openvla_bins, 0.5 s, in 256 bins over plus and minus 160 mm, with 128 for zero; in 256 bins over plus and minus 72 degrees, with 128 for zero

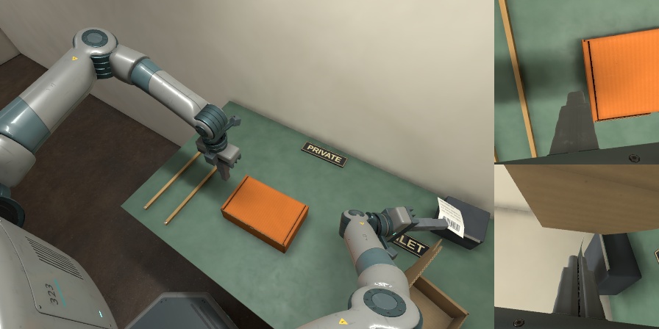R 538 166 802, 99 1 15, -13 59 79, 0. L -72 38 954, 9 57 82, 83 41 -38, 0. Base. Camera 946, -9 -57 -81

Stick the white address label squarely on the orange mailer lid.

45 119 139 121 108 101 0 148 140 121 128 128 128 0 128 128 128
